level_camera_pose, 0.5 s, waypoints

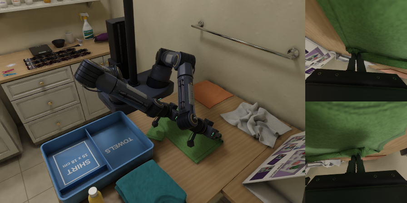R 147 694 796, 65 59 49, -60 -1 80, 3. L 307 702 657, 74 62 25, -49 24 84, 4. Base. Camera 733, 0 61 79, 100 0 0
R537674449565559549440499580003 L577675414574562525451524584004 B500500500

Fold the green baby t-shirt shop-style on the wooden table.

R537674449564559549440499580017 L577676414574562525451524584015
